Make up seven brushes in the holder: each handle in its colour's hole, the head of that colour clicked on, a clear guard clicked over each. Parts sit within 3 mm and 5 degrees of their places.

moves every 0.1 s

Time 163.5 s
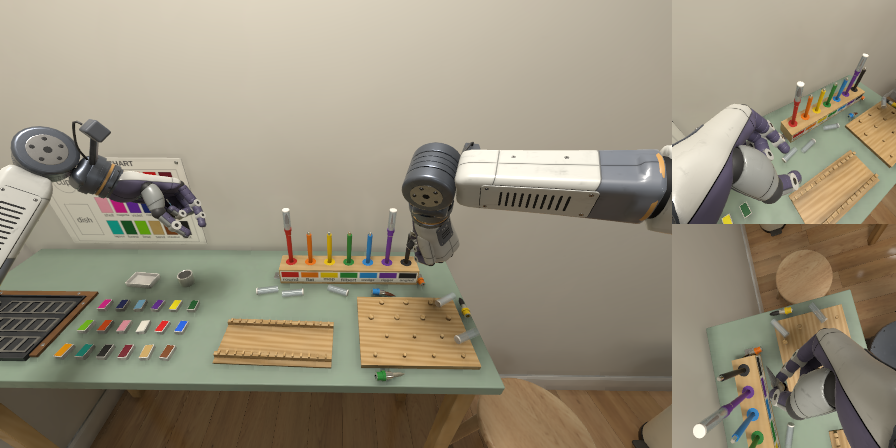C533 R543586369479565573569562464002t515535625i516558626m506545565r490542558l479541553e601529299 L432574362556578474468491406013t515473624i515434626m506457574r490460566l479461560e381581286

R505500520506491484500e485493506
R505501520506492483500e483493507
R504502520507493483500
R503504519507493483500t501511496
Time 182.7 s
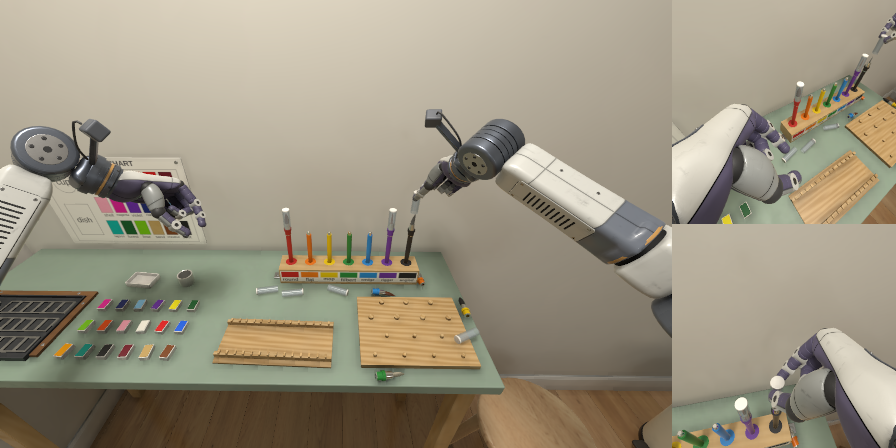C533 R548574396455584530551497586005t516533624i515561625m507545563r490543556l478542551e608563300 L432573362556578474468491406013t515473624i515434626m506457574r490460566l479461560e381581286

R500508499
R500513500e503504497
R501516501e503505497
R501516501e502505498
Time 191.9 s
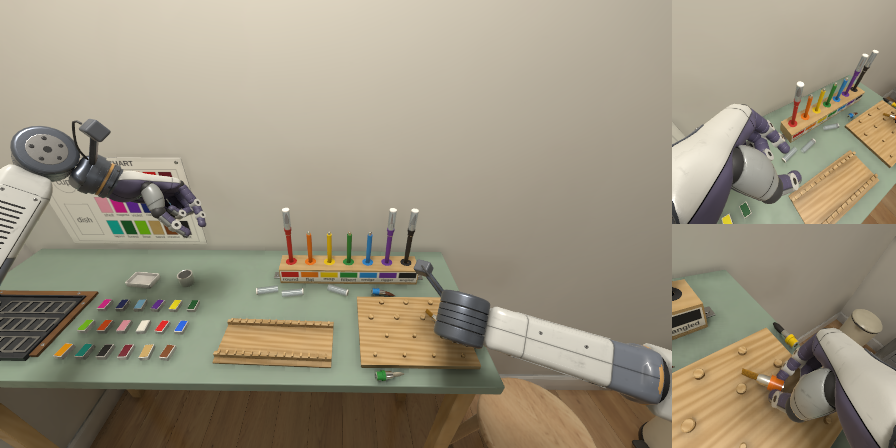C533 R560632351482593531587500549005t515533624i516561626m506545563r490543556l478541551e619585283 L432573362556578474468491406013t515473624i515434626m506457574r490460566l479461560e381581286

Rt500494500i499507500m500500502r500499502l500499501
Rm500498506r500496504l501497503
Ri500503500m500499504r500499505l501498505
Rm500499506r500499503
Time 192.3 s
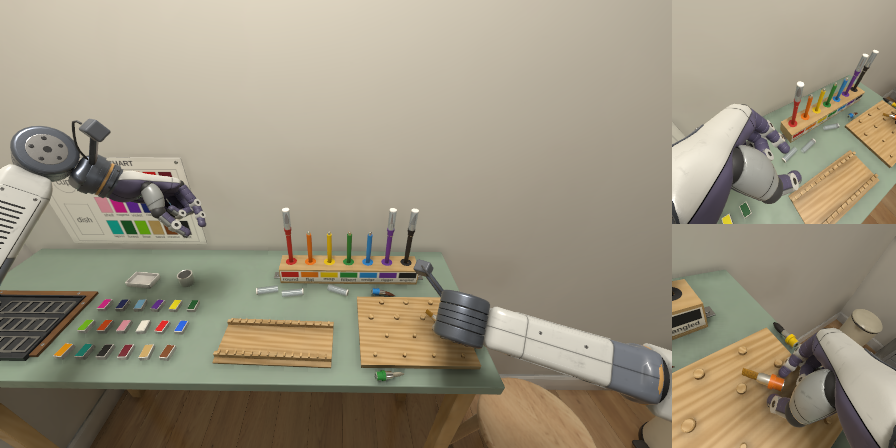C533 R560632351482593531587500549013t515528624i515567626m506544567r490541560l479539555e618585283 L432573362556578474468491406013t515473624i515434626m506457574r490460566l479461560e381581286

R500497500498500499500m500500505r500501505
R499492501496500497500m500500505l500500502
R498487503492500495500
R498486504488500493500m500500502r500500502l500500502
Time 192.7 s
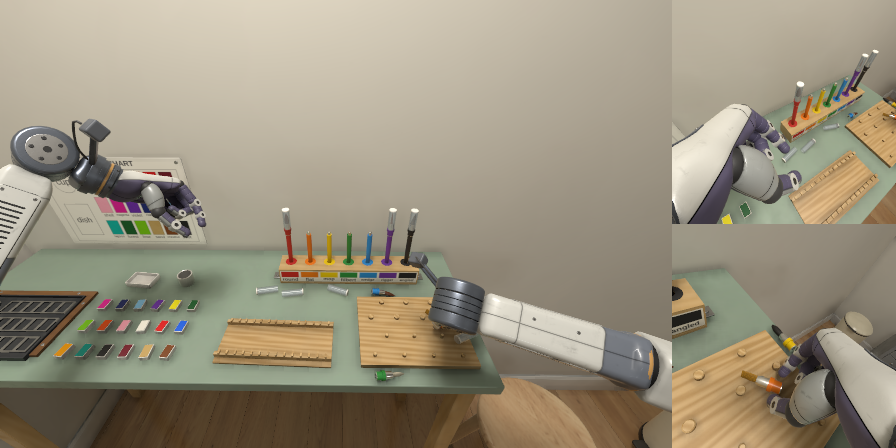C533 R560628351487596523587500549013t515527624i515567626m506543573r490541564l478539557e617584286 L432573362556578474468491406013t515473624i515434626m506457574r490460566l479461560e381581286

R497485505485500492500
R496486506484500491500r500499501l501500502e481483525
R496487506484499491500r500499501e480479525
R496487507484499491500e480475524
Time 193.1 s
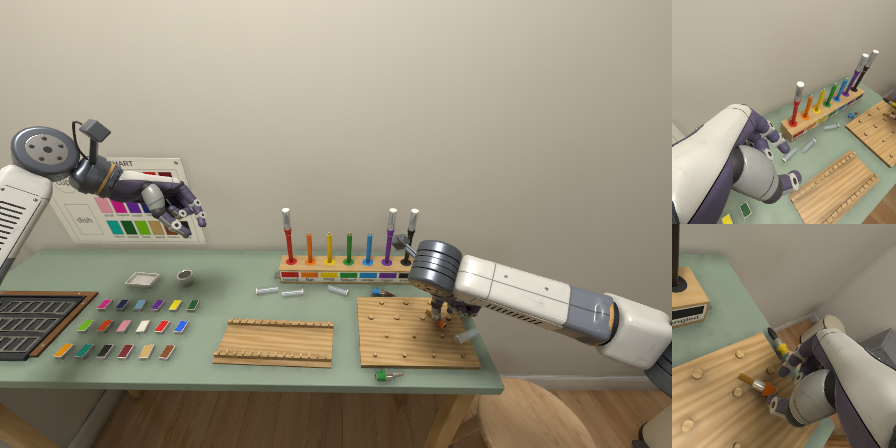C533 R559623353499600501587500550013t515527624i515567626m506543574r490540566l479539559e609578296 L432574362556578474468491406013t515473624i515434626m506457574r490460566l479461560e381581286

R495488507484500491500e477475524
R495489509485500491500e475474523
R494495509485500491500e472475522
R495504508485500491500e472478519
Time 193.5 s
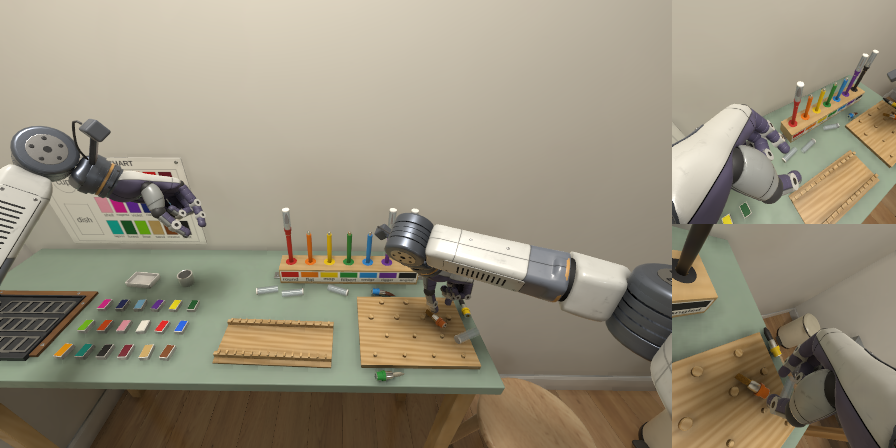C533 R557620355512597479587500550013t515527624i515567626m506543574r490540566l479539560e599567305 L432573362556579474468491406013t515473624i515434626m506457574r490460566l479461560e381581286

R496511506485500492500e472486516
R498513504487500493500e476490512
R499511502492499495500e483494508
Re492496504
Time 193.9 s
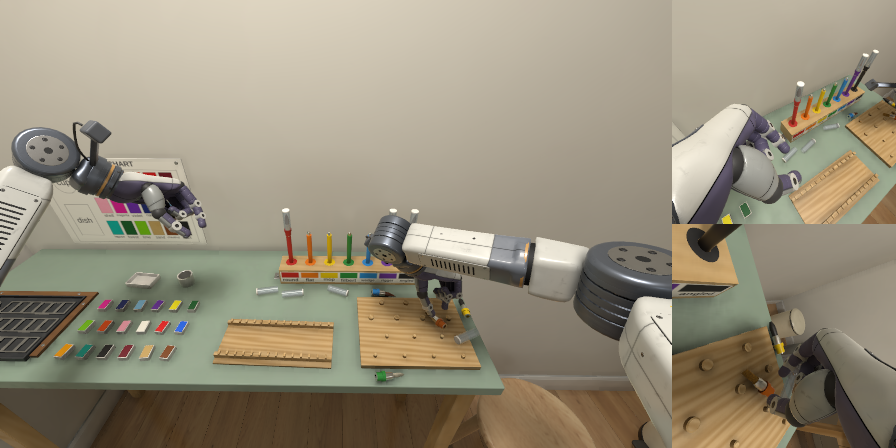C533 R557625356521591465586500550013t515527624i515567626m506543574r490540566l479539560e589563310 L432574362556578474468491406013t515473624i515434626m506457574r490460566l479461560e381581285

R500501500499500500500
hold
hold
R501507501e498498501
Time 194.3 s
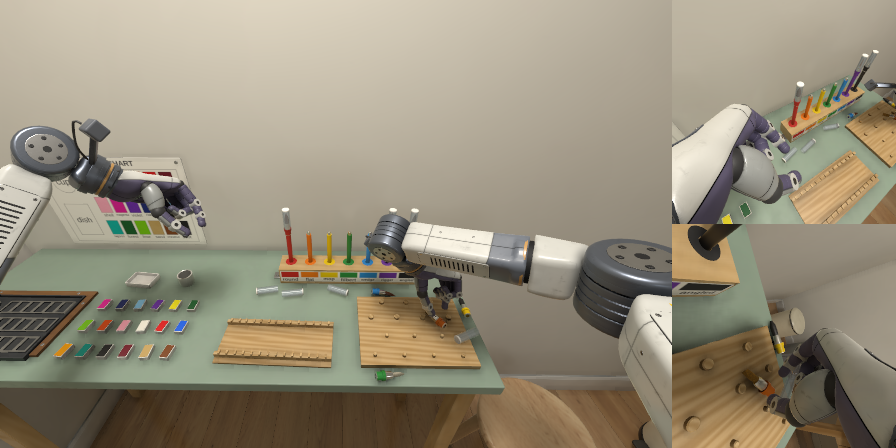C533 R557624356520591464587500550013t515527624i515567626m506543574r490540566l479539560e589562311 L432573362556578474468491406013t515473624i515434626m506457574r490460566l479461560e381581286

R501513501500500499500e497495501
R501516501e495494502
R501516501e495495502
R501513500499500500500e495496502
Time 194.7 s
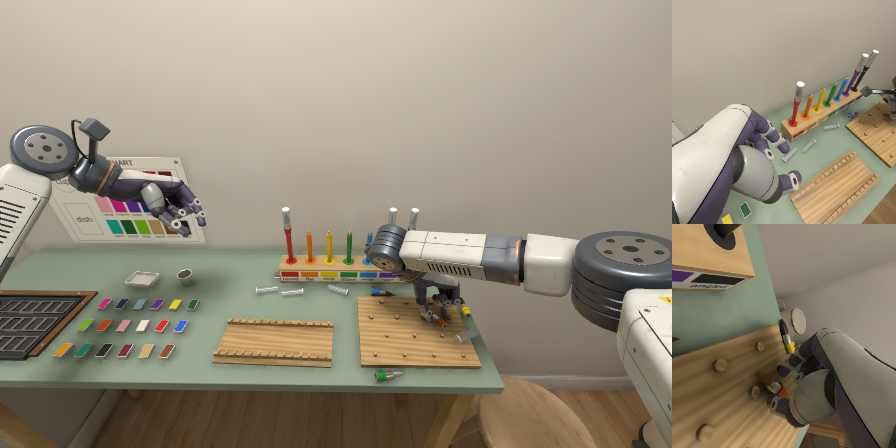C533 R557631357521591464587500550013t515527624i515567626m506543574r490540566l479539560e587560311 L432573362556578474468491406013t515473624i515434626m506457574r490460566l479461560e381581286

R500509500t500505500i501493500e495497502
R499505500e495494502
R500503500t500505500i501493500e496495502
Rt500505500i501491499
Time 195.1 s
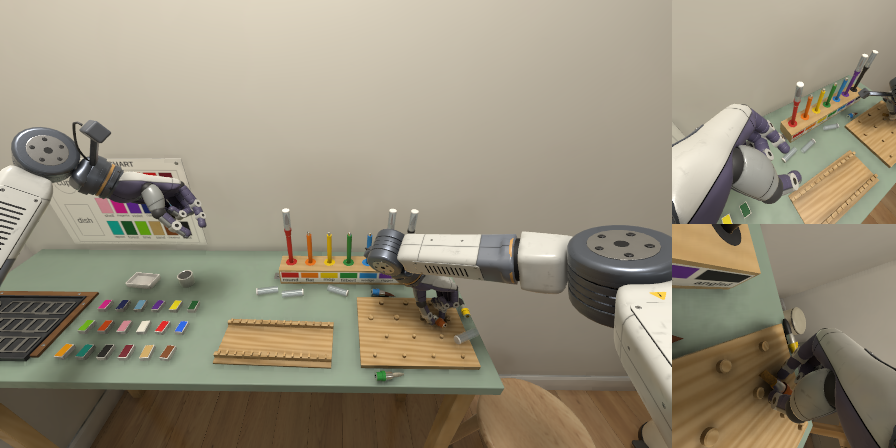C533 R557632357522591464587499550006t515532624i515563627m506543574r490540566l479539560e585558313 L432574362556578474468492406013t515473624i515434626m506457574r490460566l479461560e381581286

Ri501490499
Rt499504500i501489499
Rt500505500i502488498
Rt500503499i502490497
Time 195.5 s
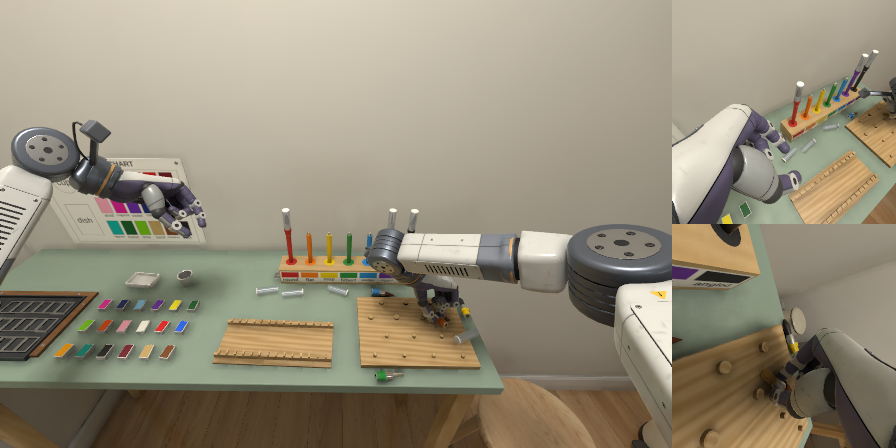C533 R558632357522591464587499550001t515535625i515560628m506543574r490540566l479539560e585558312 L432574362556578474468492406013t515473624i515434626m506457574r490460566l479461560e381581286

R498502499t501509497i503485495m500500498r500500498l500500498
R497496499501499502500t502514494i504480492m500500497r500500497l500500497e502492499 Le500500500
R495488500504499504500t502515494i504479492m500500497r500500497l501500497e507486497
R490476503509500506500t502514495i502484494m500500497r500500497l501501497e511483495
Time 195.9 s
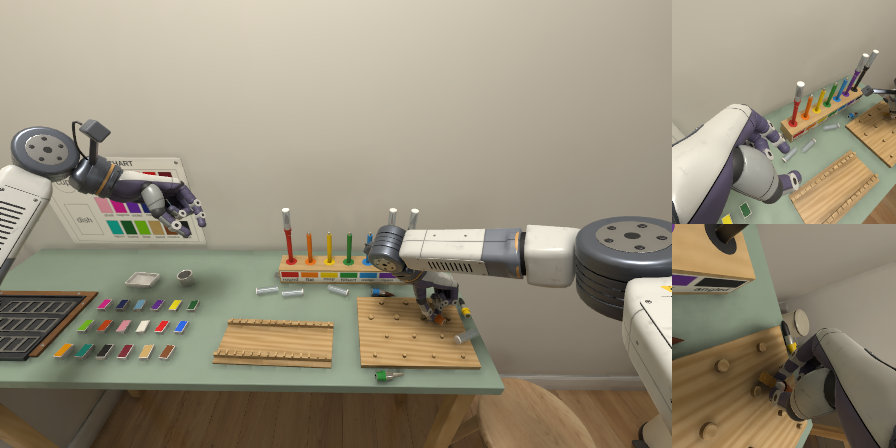C533 R556629357519593467586500551001t515535624i518557626m506543571r490540563l479539557e586555312 L432574362556578474468491406013t515473624i515434626m506457574r490460566l479461560e381581285

R483470504513500508500t501509498i499490497m500500497r500500497e511484495
R477469507516499510500t501507498i499492497m500500497r500500497l500500498e509483495
R474472509517499511500t502509497m500500497r500500497l500500498
R472476510516499511500m500500497r500501498
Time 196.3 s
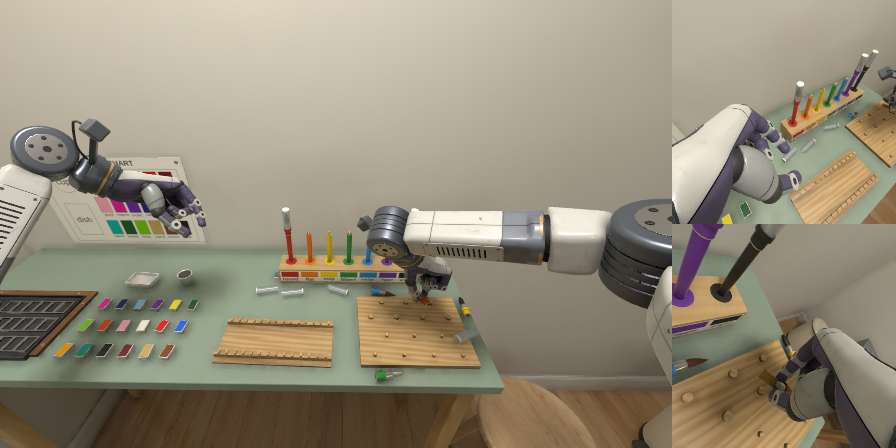C533 R546617361505599489586501551001t516534624i516558626m507544567r490540559l479540554e589548310 L432573362556578474468492406013t515473624i515434626m506457574r490460566l479461560e381581286

R470478511516499511500l500501499
R469479511517499511500
R469481511517499511500t500509498m500501499r499501499l500501499
R468482511517499511500e494496502
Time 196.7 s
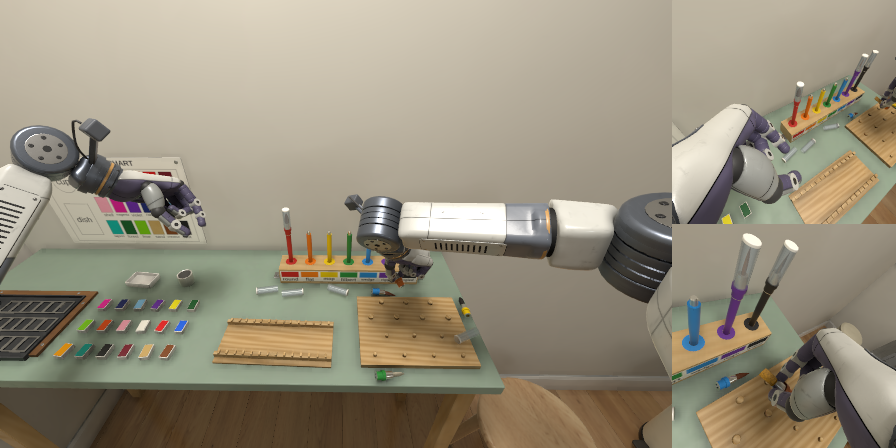C533 R534609366492599511585502553001t516534624i516558626m507544565r490541559l479541553e589547310 L432573362556578474468491406013t515473624i515434626m506457574r490460566l479461560e381581286

R469484512516499511500
R468484513516499511500
R468486513517500511500
R468487513517499511500
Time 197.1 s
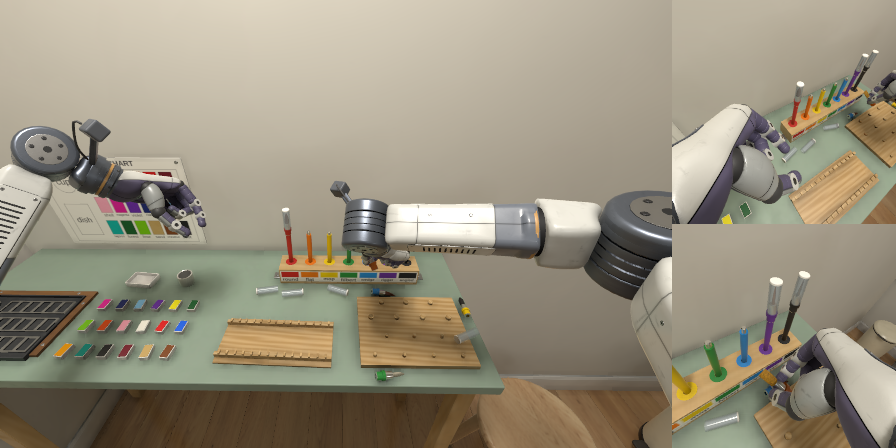C533 R518602373475590536584502554002t516534625i516558626m507545565r490541558l478541552e585547311 L432573362556578474468491406013t515473624i515434626m506457574r490460566l479461560e381581286

R468487514517499511500
R467488515517499511500
R466489515517499511500
R468490516517499511500t501510497r500501500
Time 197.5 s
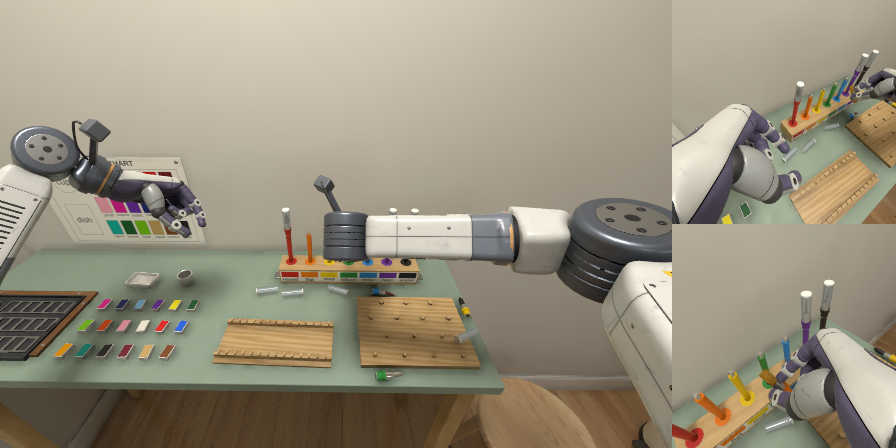C533 R504596380461574555583502556002t516534625i516558626m507545565r490541558l478541552e580550313 L432573362556578474468491406013t515473624i515434626m506457574r490460566l479461560e381581286

R468491517517499511500e483525506
R468493518517499511500t501512496i502489497m500500499r500501499e481536505 Le499499499
R468494519517499511500t501513496i502487496l500501499e478541504
R470496521517499511500t501514495i502485495m500500498r500501498e478542501
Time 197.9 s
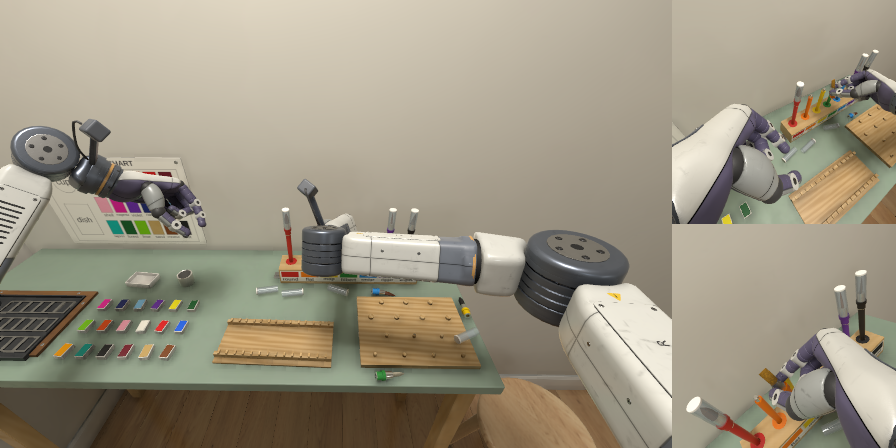C533 R490592388451552570582501557001t516535624i516558626m507545564r490542557l478542552e572562315 L432573362556579474468491406013t515473624i515434626m506457574r490460566l479461560e381580286

R473499522517499510500t502515495i503484495e479541498
R482503519515500509500t502517494i503482494e482538496
R490505515512500507500e489531495
R497504509507500505500t501516494e496519496
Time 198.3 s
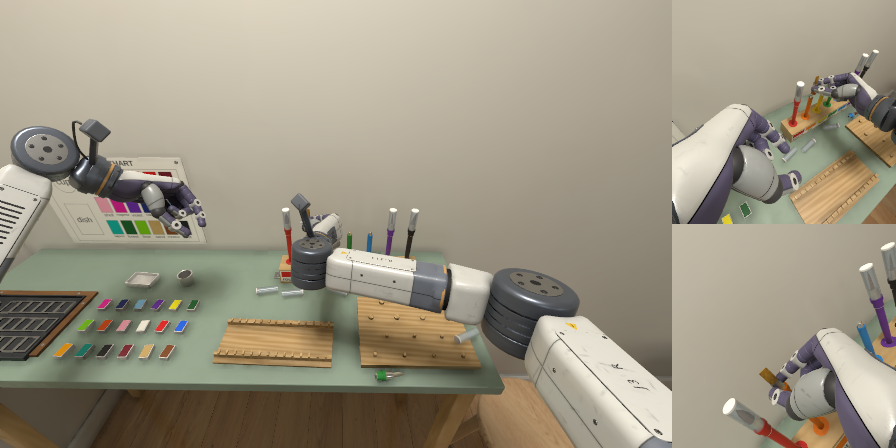C533 R483592396445532577582500558001t516535624i516558627m507545563r490543556l478542551e565577314 L432573362556578474468491406013t515473624i515434626m506457574r490460566l479461560e381580285

Rt501513496i503485495
Rt501509497i502490496
Rt500508498i501491497m500500501
Rr500500501
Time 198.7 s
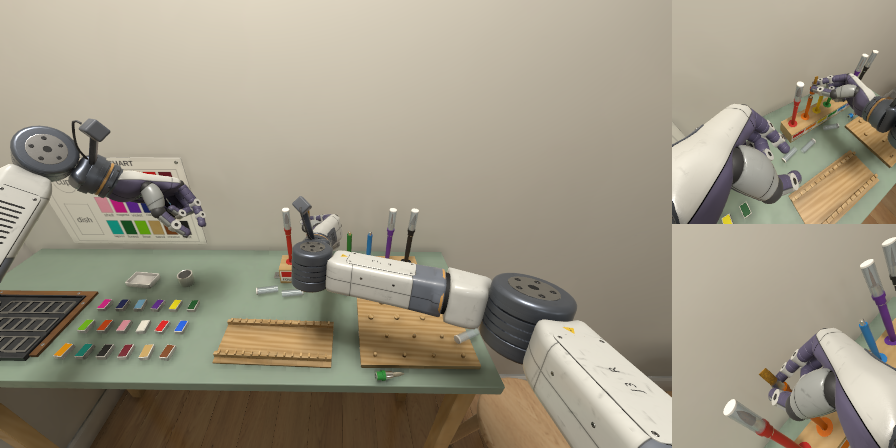C533 R483593396445531578582500558002t516535624i516558626m507545563r490543556l478542551e564579314 L432573362556578474468492406013t515473624i515434626m506457574r490460566l479461560e381580286

R500501500t501509497l501499501
R500503501498500499500m500500501e498504499
R500505501497500499500e498508498
R500506501e498510497
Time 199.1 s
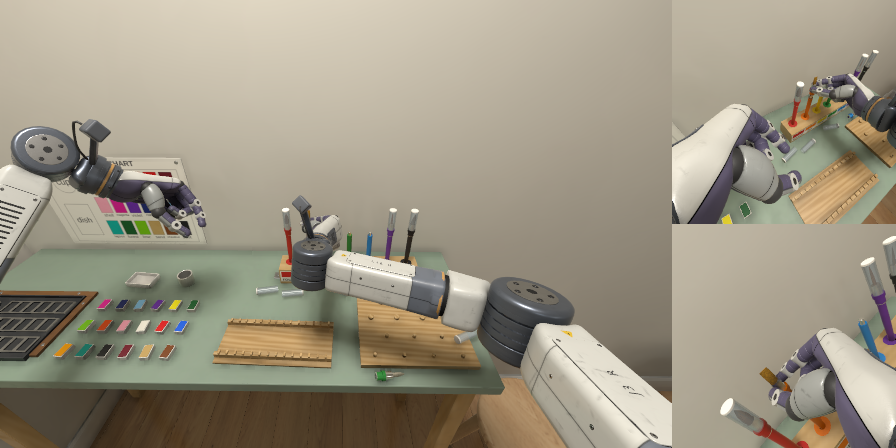C533 R484594396445533577582501558001t516535624i516559627m507545564r490543557l479541552e564581314 L432573362556578474468492406013t515473624i515434626m506457574r490460566l479461560e381580286

R500507500500500499500e498511497
R499506499502500497500e498512496
R499506499502500497500
Rt499509497
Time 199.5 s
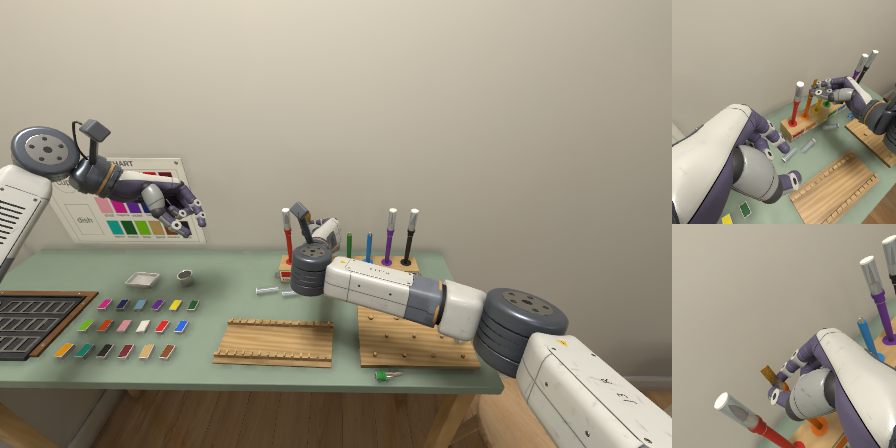C533 R483596396446533578582497558001t518535624i516559627m507545564r490543557l479541552e563585312 L432573362556578474468492406013t515473624i515434626m506457574r490460566l479461560e381581286

Rt499510497i502488496
Rt498512497i502486496m500500499r500500499l500501499
Rt499513496i503485495
R500502500500500499500t499516494i503482494
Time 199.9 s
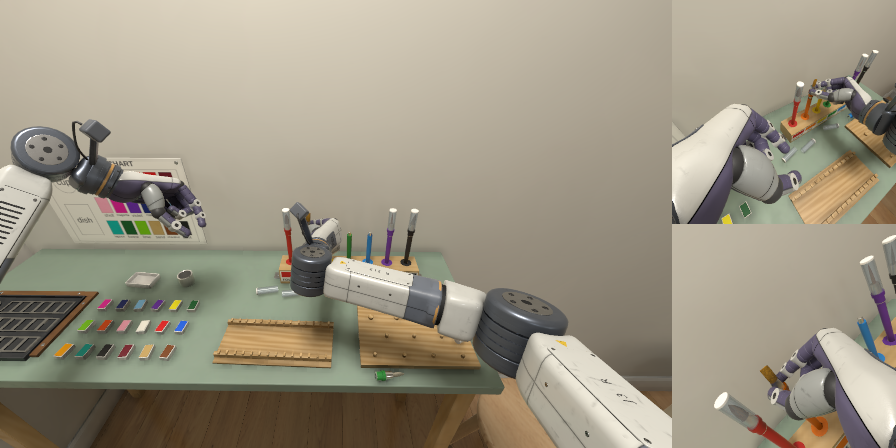C533 R483596396446533578582497558001t518535624i516558627m507545563r490543557l478542551e563585312 L432573362556578474468492406013t515473624i515434626m506457574r490460566l479461560e381581286

R500500500501500497500t499518494i503481493
R500499500501500495500e498503499
R499501500502500495500t499517494m500500499r500500499
R499504500502500496500t499512496i503485495e497509497
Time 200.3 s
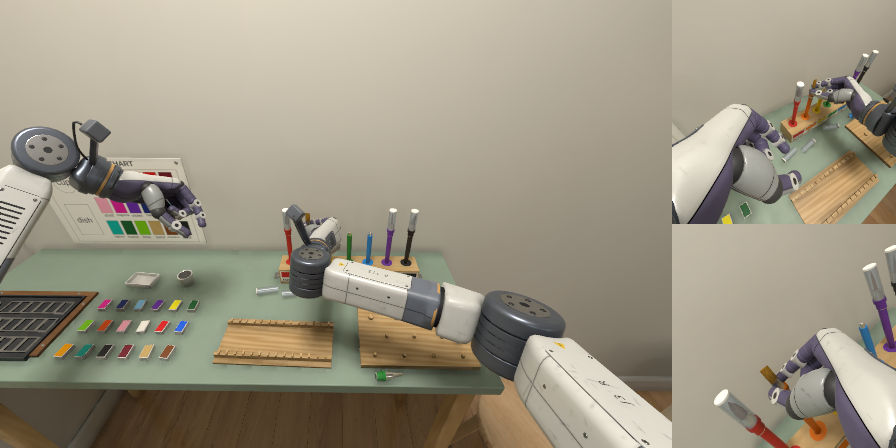C533 R483596396448534578581491558001t517536624i516558627m507545563r490543556l478542551e563586312 L432574362556578474468492406013t515473624i515434626m506457574r490460566l479461560e381581286

R499508500503500495500t498510497i502487496
R499511500503500495500t498512496i502485495
R500511500502500496500t498514495i502484494
Rt498516494i503482493
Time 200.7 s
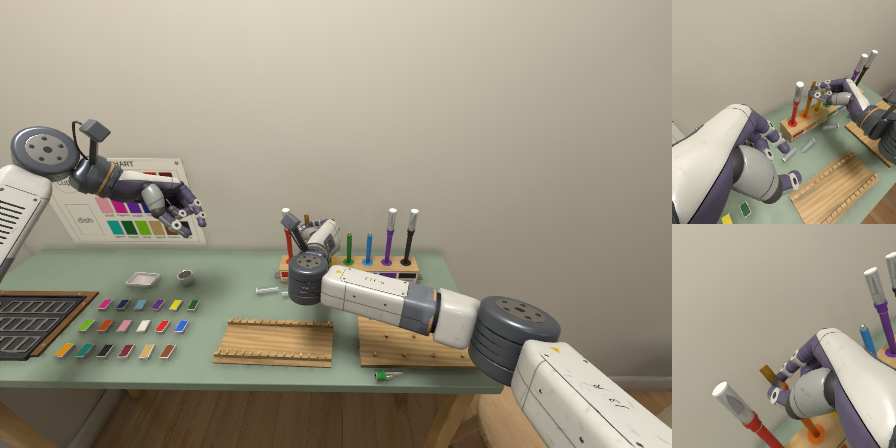C533 R483597396450533580581484557001t518536624i516558627m507545563r490543556l478542551e562588312 L432573362556579474468492406013t515473624i515434626m506457574r490460566l479461560e381581286

Rt498517494i504480493
Rt497516494
hold
Ri500480492
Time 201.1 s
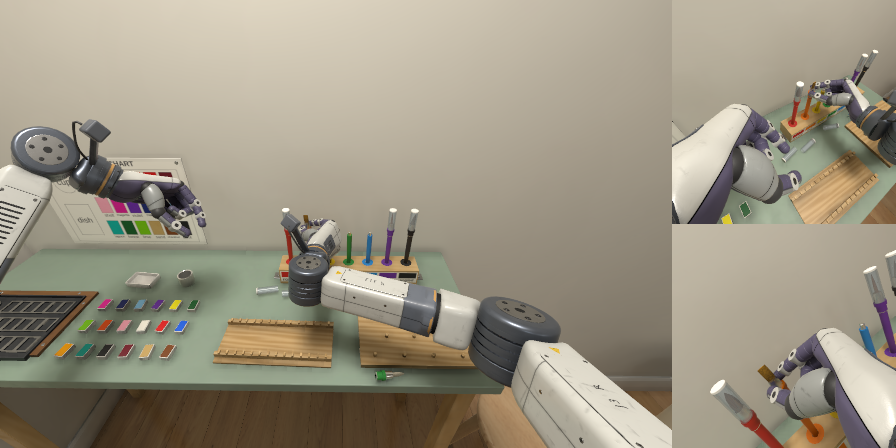C533 R483597396450534580581484557000t519536624i520558627m507545562r490543556l478542551e562588312 L432573362556578474468492406013t515473624i515434626m506457574r490460566l479461560e381581286

hold
R501507502498500501500
R503511503496500503500
R504515503
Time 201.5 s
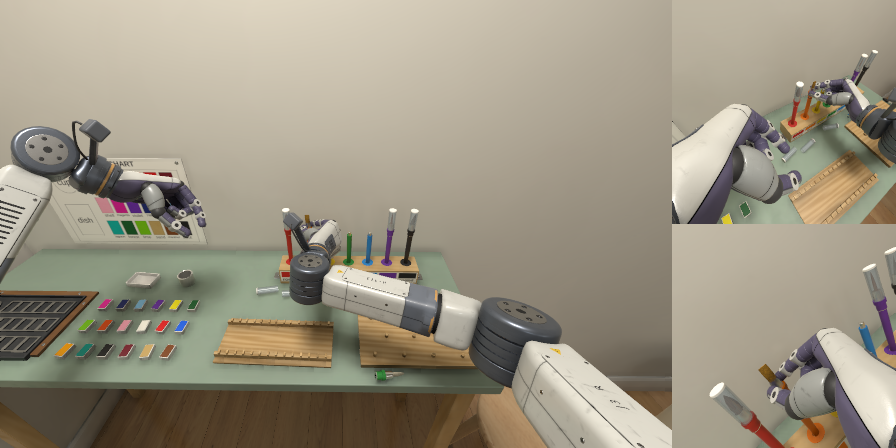C533 R484598397449534579581487557000t520536624i518558627m507545562r490543556l478542551e562589312 L432573362556579474468492406013t515473624i515434626m506457574r490460566l479461560e381581286

R502518502499500498500
R500516501501500496500
R500515501t496515494i501479491
R501513502498501500500
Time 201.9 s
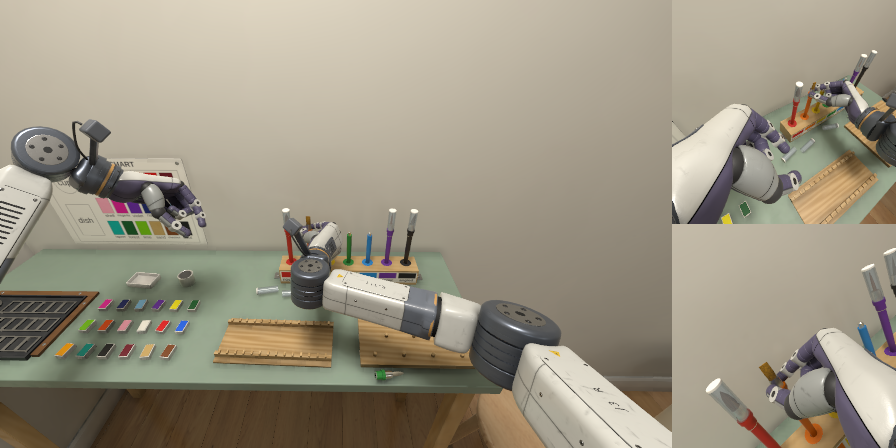C533 R484598397450533580580483557000t520536624i515558626m507545562r490543556l478542551e562590312 L432573362556579474468492406013t515473624i515434626m506457574r490460566l479461560e381581287

R501510503495501503500
R501509503494500504500
R501509502
hold
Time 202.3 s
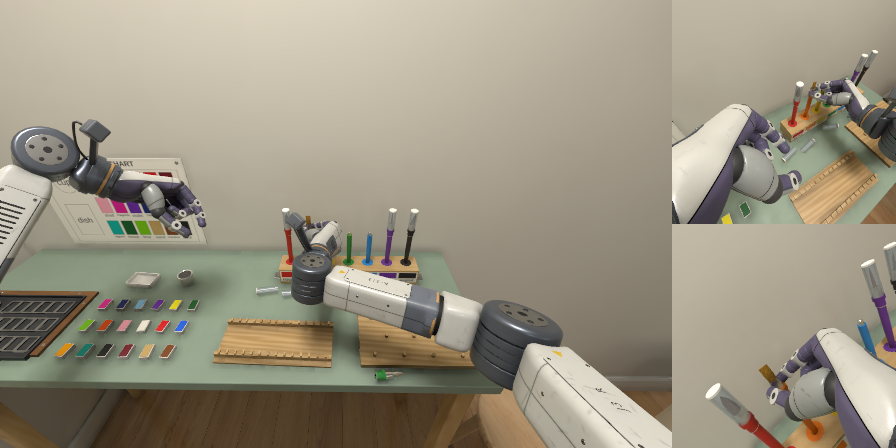C533 R484598397448533579581489558001t519535624i516557626m507545562r490543556l478542551e562589311 L432573362556579474468492406013t515473624i515434626m506457574r490460566l479461560e381581286

hold
hold
R501505502496500503500
R501501502494500506500t498512496i502485495
R501501502t500504499i501495499
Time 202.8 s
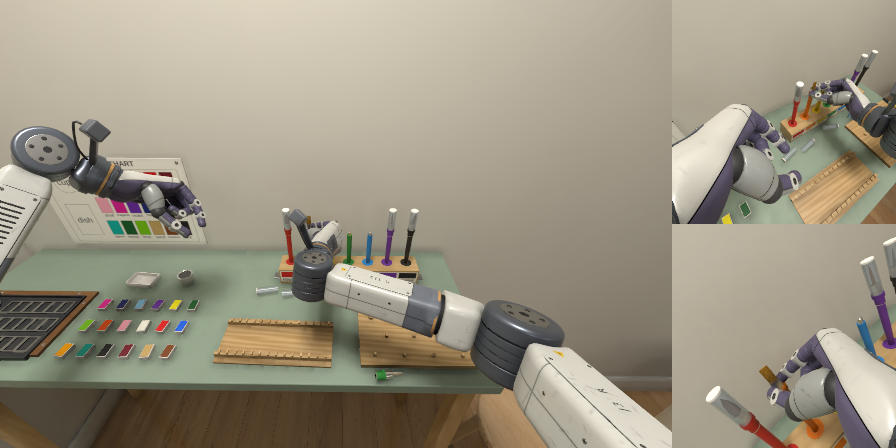C533 R484598396447534578581494558001t518535624i516557626m507545562r490543556l478542551e563589311 L432573362556578474468492406013t515473624i515434626m506457574r490460566l479461560e381581286

Rt501499500i500501500
Rt501497500i500503500
Rt501496500i499505500
Rt499491500i499511499m500499505r500500503l501498502
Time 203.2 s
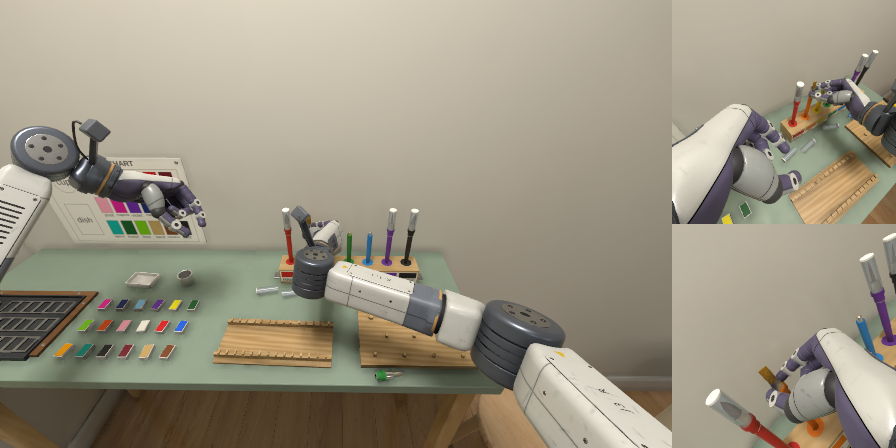C533 R484598396447535577581496558006t519532624i516561626m507545562r490543556l478542551e563589311 L432573362556578474468492406013t515473624i515434626m506457574r490460566l479461560e381580286

Rt497492500i499510498m500499504r500499504l501497503
Rt497497500i500504499m500499507r500498507l500499504
R501499499t497500500r500499504l500499503
R505499494499499498500m499500506r500501503
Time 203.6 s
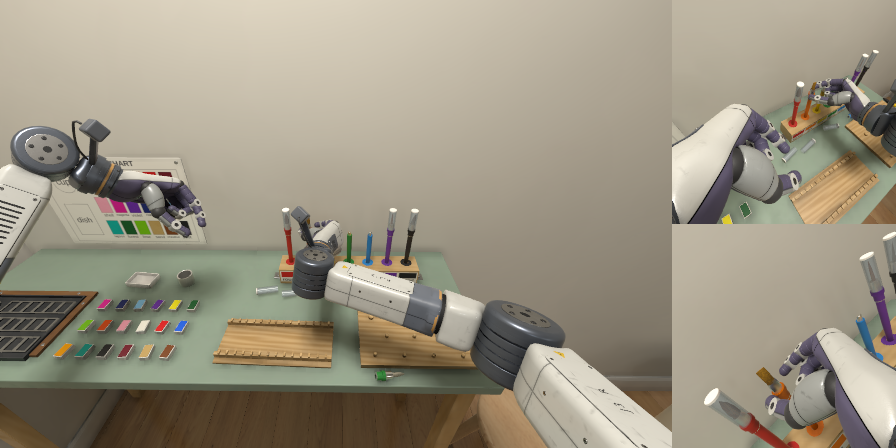C533 R484598396447535577581496558015t516525624i515569625m507543570r490541562l479540555e563590311 L432573362556578474468492406013t515473624i515434626m506457574r490460566l479461560e381580286

R510500488498497494500m499500502r500500502l500500502e517495500
R516500482496494489500m500500502l500500502e528492499
R521500479496492486500m500500502r500500502e534489498
R525501478495492484500r500500502l500500502e537488496
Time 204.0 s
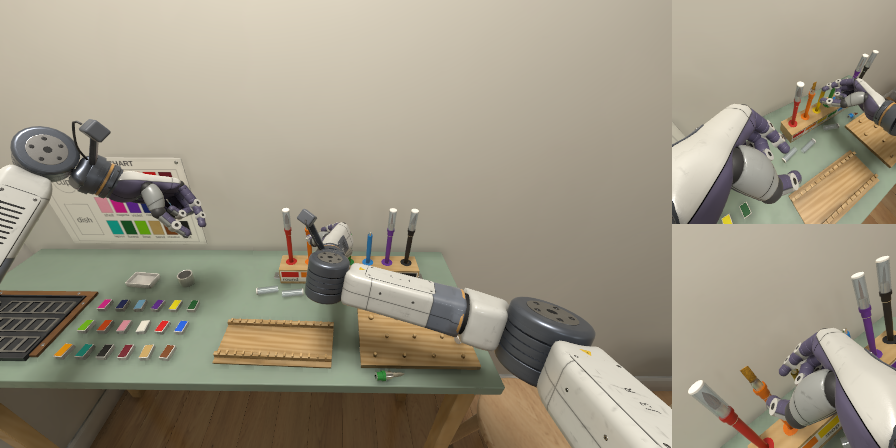C533 R490599389447545571576488564015t515526624i515568625m506543573r490541564l478539557e573587310 L432574362556578474468492406013t515473624i515434626m506457574r490460566l479461560e381581285

R526502480495491484500r500499501e536486495
R526502481495491484500m500501501r500499501e535485494
R526503482495491484500l501500501e533484493
R526503482495491484500e530484492
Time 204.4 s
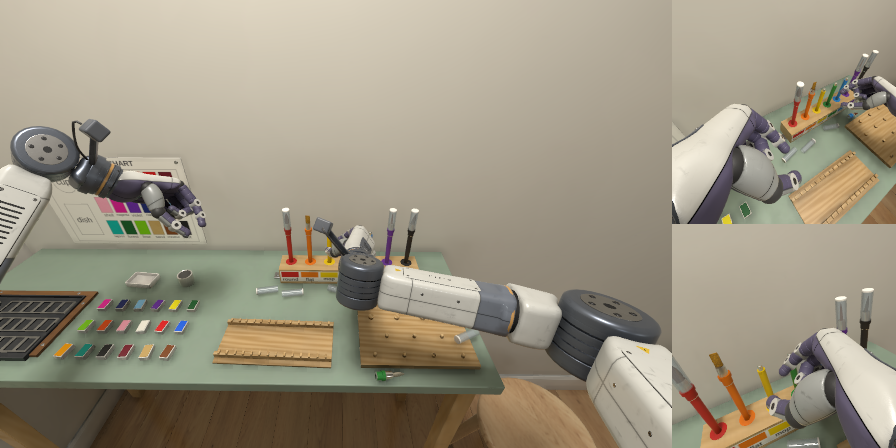C533 R500600382450560563565478573015t515526624i515568625m506543574r490540566l478539559e588581308 L432573362556578474468492406013t515473624i515434626m506457574r490460566l479461560e381580286

R527504483495491484500e531483490
R528504483495491484500
R528505484495491484500
R527504484495491484500
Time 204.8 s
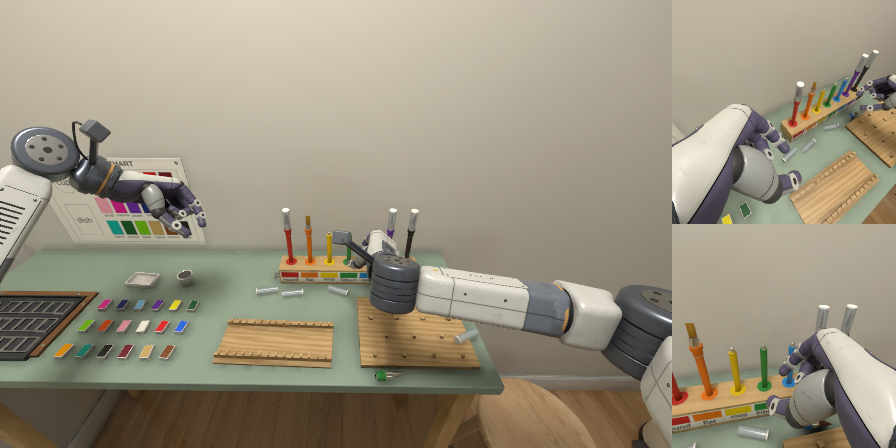C533 R513602373460576551547469583015t515526624i515568625m506544574r490540566l479539559e600574303 L432574362556578474468492406013t515473624i515434626m506457574r490460566l479461560e381581285

R527505485495491483500
R527505485495492483500e524482487
R527506485495491484500e522482486
R527506485495491484500e522482485
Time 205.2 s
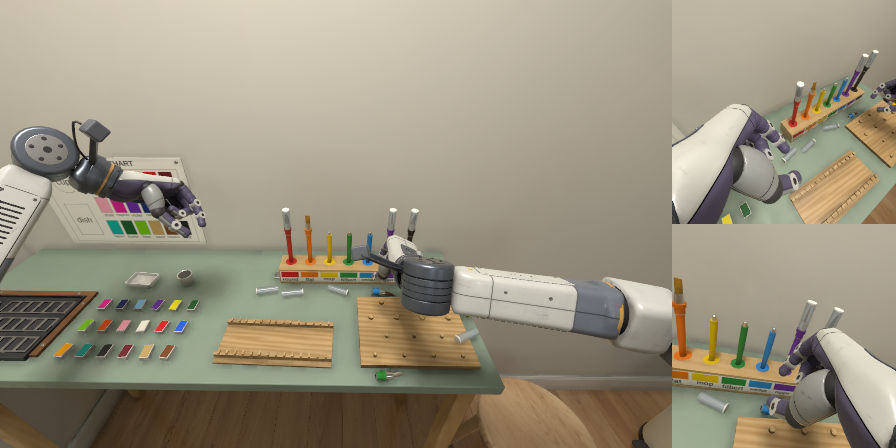C533 R525605366473587541528466590015t515526624i515568625m506544574r490540566l479539559e610568297 L432573362556578474468492406013t515473624i515434626m506457574r490460566l479461560e381581285

R527507485495491484500
R527507485495491484500
R527507486495492484500
R528508486495492483500
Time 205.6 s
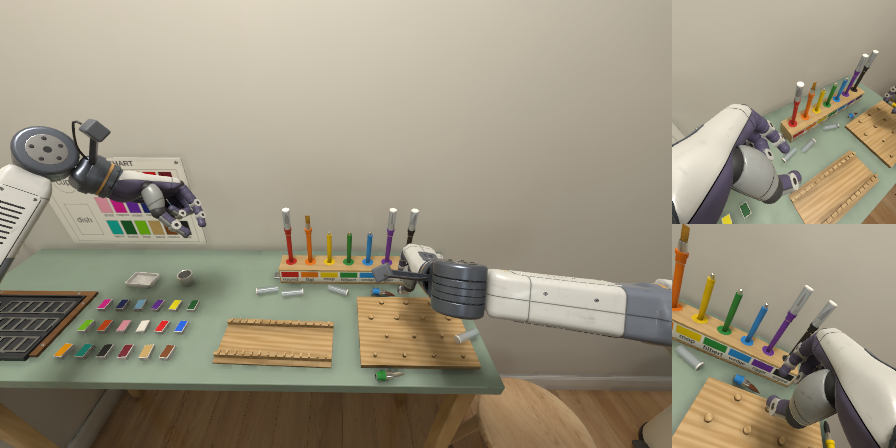C533 R537608360490594533509468594015t515526624i515568625m506544574r490540566l479539559e618562291 L432573362556578474468492406013t515473624i515434626m506457574r490460566l479461560e381580286

R527508486495491484500
R527509486494491484500
R527510486495491484500
R526510486495492484500e511491487
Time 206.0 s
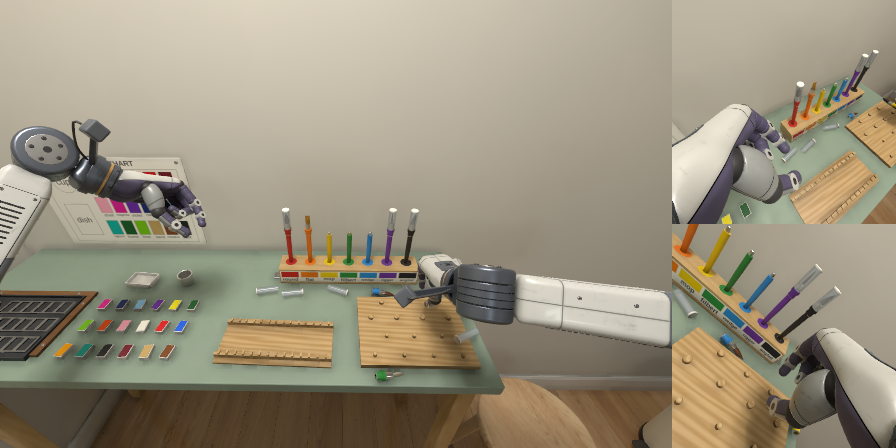C533 R549612354508596526490475596015t515526624i515568625m506544574r490540566l479539559e623559284 L432573362556578474468492406013t515473624i515434626m506457574r490460566l479461560e381580286

R526511486495492484500e511492487
R526512486495491484500e510495487
R526514487495491484500e510498487
R525516487495491484500e508499489
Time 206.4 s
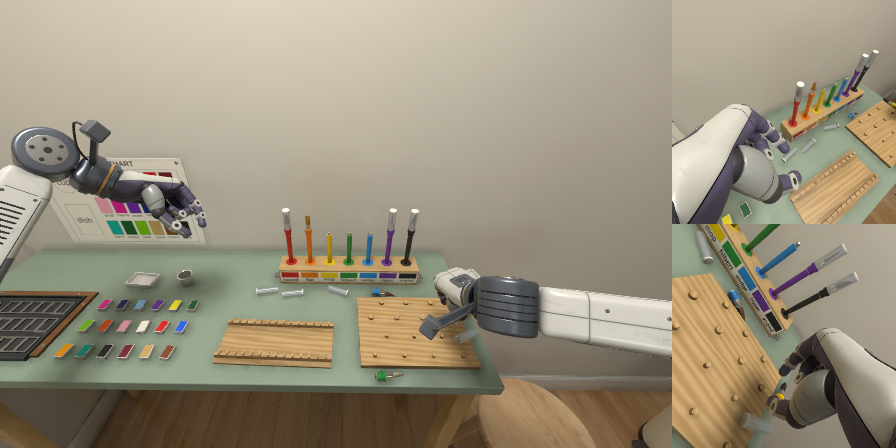C533 R560617348527594521473486595015t515526624i515568625m506544574r490540566l479539559e628557279 L432574362556578474468491406013t515473624i515434626m506457574r490460566l479461560e381581285

R522518488495492484500e505500493
R516517491496493486500e502501498
R509515495497494489500
R504509498498496493500
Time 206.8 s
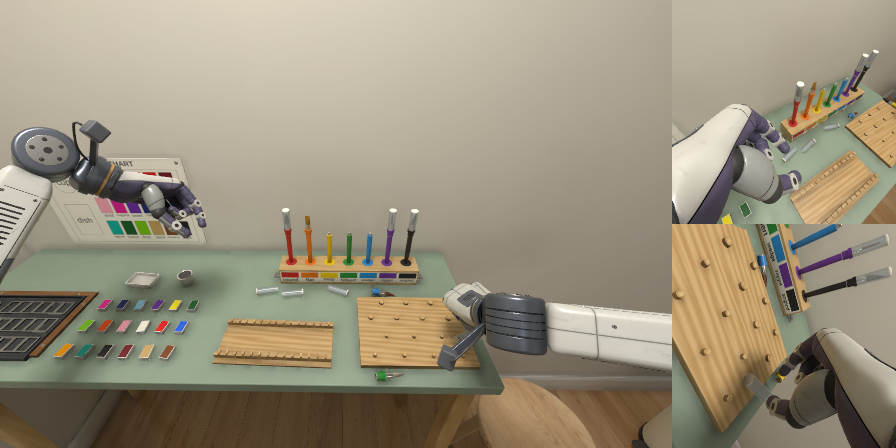C533 R568623344543588520461498592015t515526624i515568625m506544574r490540566l479539559e629558277 L432574362556578474468492406013t515473624i515434626m506457574r490460566l479461560e381581285

hold
hold
hold
R499506500
R499512501
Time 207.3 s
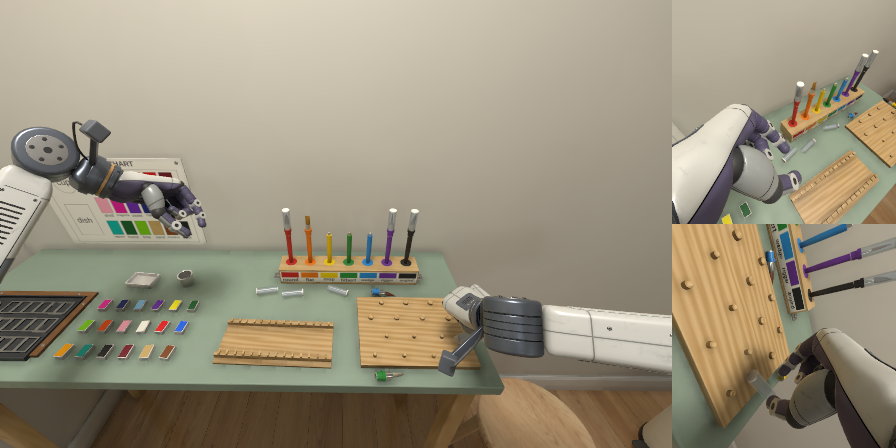C533 R568625344545587520460500592015t515526624i515568625m506544574r490540566l479539559e628558278 L432574362556578474468492406013t515473624i515434626m506457574r490460566l479461560e381581286

R500515500500500501500
R500514500
R500512500
R500509501t500505500i500496500
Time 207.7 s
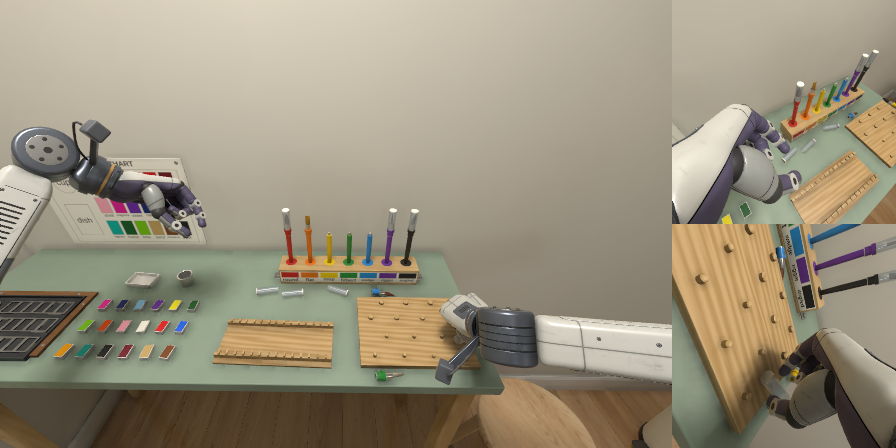C533 R568631344545587520460500592015t515526624i515568625m506544574r490540566l479539559e628561278 L432574362556578474468491406013t515473624i515434626m506457574r490460566l479461560e381581285

R500506500
R500503500t500505500i500495500
Rt500504500i500495500
Rt500504500i500495500
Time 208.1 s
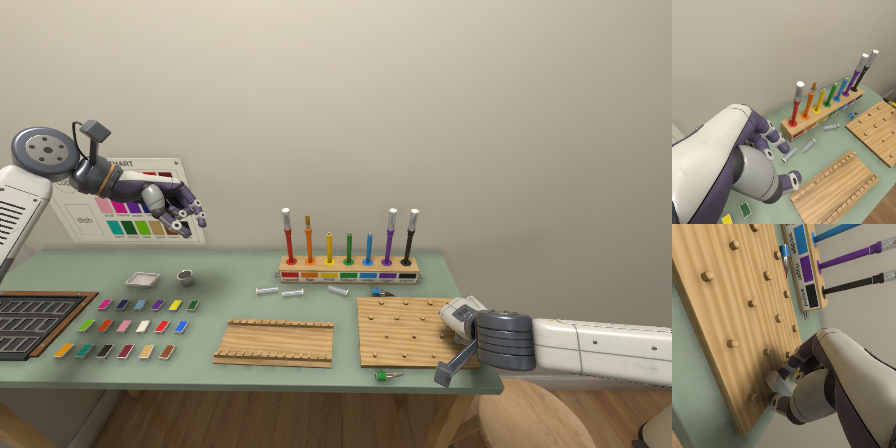C533 R568632344545587520460499592008t515530625i515563625m506544574r490540566l479539559e628562279 L432574362556578474468492406013t515473624i515434626m506457574r490460566l479461560e381581286

Rt500505500i500495500
R500499500499500501500t500502499i500497499
R499493501499501503500t501506498i501494498m500500498r500500499l500500499
R498484502500502505500t502510497i502490497m500500497r500500497l500500497
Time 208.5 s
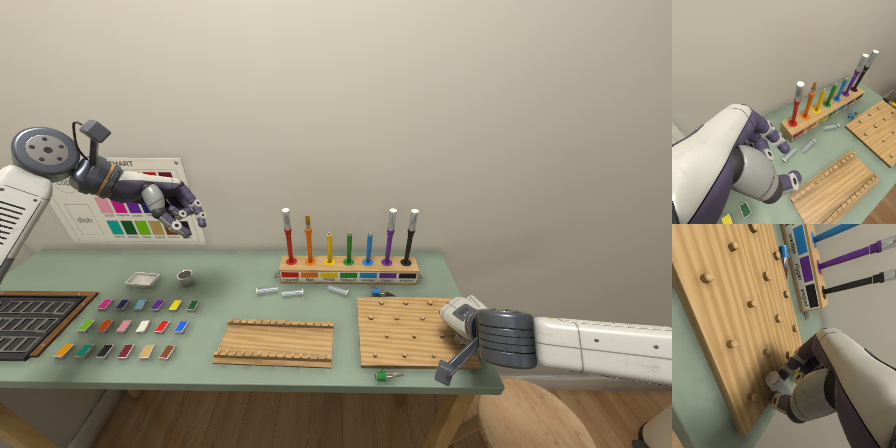C533 R568632344543588519461500592006t514532624i515561625m506544574r490540566l479539559e628561278 L432574362556578474468491406013t515473624i515434626m506457574r490460566l479461560e381581285

R493474505500504510500t501507498i501495498m500500497e503489496
R487468508499505515500t501505499i501496499m500500497r500500497l500500497e503487497
R479464512499506517500i500496499m500500497r500500497e498488502
R473463515499507518500m500500497l500501498e494488509
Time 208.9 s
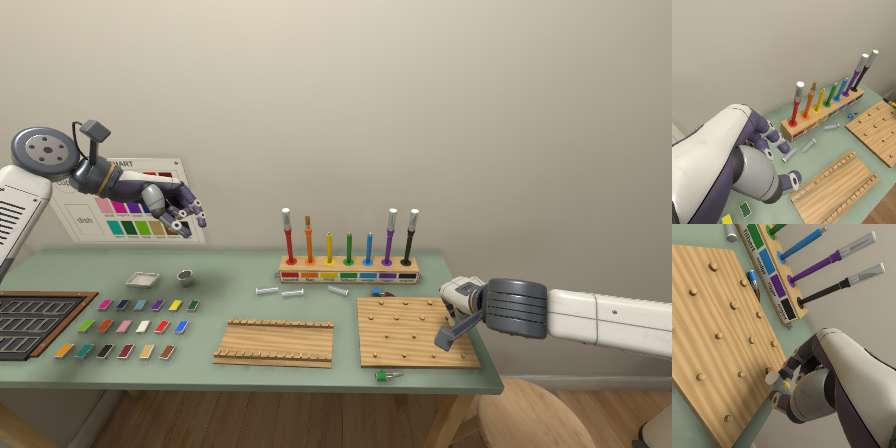C533 R562619347528595516468494594005t515532624i516561626m506544570r491540562l479539556e629556277 L432573362556578474468492406013t515473624i515434626m506457574r490460566l479461560e381580286

R468465518499507519500m500500497r499501498
R466467520500507519500
R465471520500507519500
R464472521500507519500
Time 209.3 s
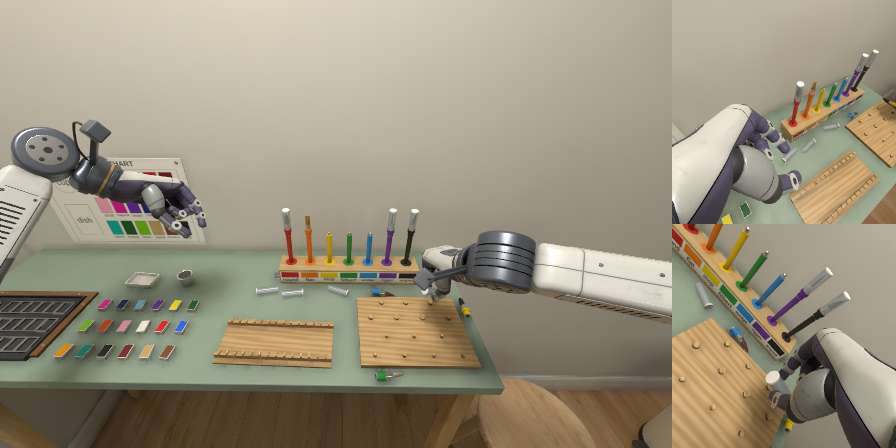C533 R548606355503599514480487597005t515532624i515561626m507544567r490541560l478540554e624554283 L432574362556578474468491406013t515473624i515434626m506457574r490460566l479461560e381581285

R463474521499507518500
R462476522499506518500e481495521
R462478522500506519500
R462478522500507519500
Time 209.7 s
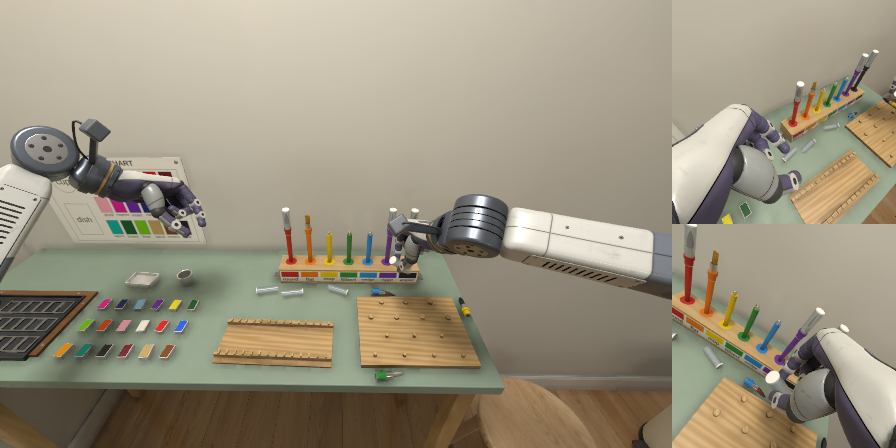C533 R531595364478597513493485599005t515532624i515561626m507544567r490541560l478540554e617552292 L432573362556578474468491406013t515473624i515434626m506457574r490460566l479461560e381580286

R462480523499507519500
R462481524499507518500
R461482524500507518500r500501499
R460483524500507519500i501494498e473506520
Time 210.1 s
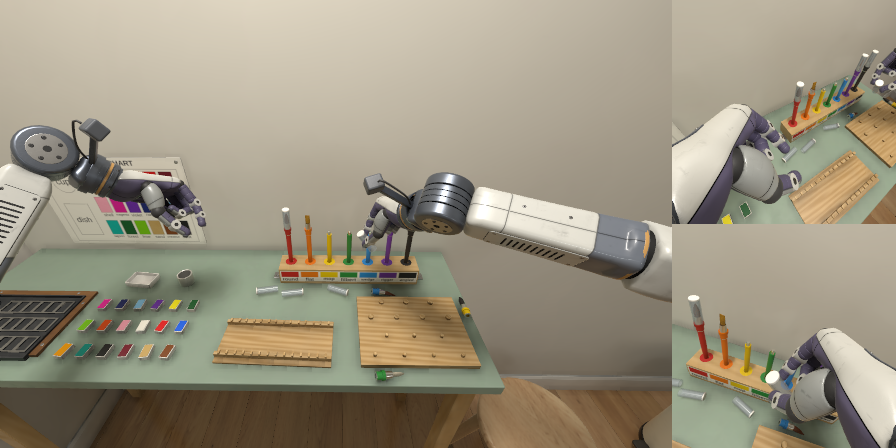C533 R514587373455588515507486599005t515532624i515561626m507544567r490541560l478540554e607554300 L432573362556579474468491406013t515473624i515434626m506457574r490460566l479461560e381580286

R460484525500507519500e472507519
R461486526500507519500i501495498m500500499e471508518
R462488527500507518500t500507498i501494498r500500499l500500499
R462489528500507519500t500508498i501493498m500500498r500501498l500501498
